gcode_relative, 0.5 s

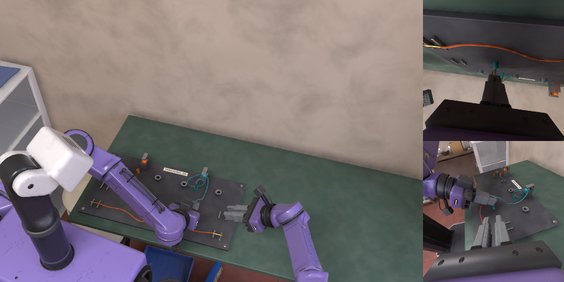R 477 -249 93, 5 87 -49, 100 -6 0, 14. L 482 -126 47, 81 -2 -58, 3 100 1, 3. Base. Camera -242 -426 1196, 65 23 -73, 37 -93 4

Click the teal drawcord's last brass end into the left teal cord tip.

T2 G91 G1 X0.1 Y-0.4 Z-6.6 A0.0 B0.0 C0.0 S0.3
